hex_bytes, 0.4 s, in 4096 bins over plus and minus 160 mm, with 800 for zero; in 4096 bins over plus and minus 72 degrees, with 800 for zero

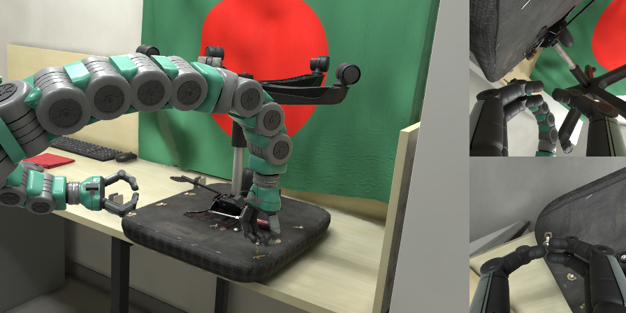R 94 490 1111, -1 100 0, -60 -1 80, 2, tips 0 -11 129, 12 9 130, -12 6 130. L -223 439 1272, 98 -1 22, -16 -70 70, 11, tips 0 15 130, 12 -13 131, -12 -14 131. Camera 591, 2 25 97, 100 -7 0

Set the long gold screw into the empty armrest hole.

80381784B8337FD7FDFFF800800800800800800800800800800800800800800800E9E800800800800800800800800800
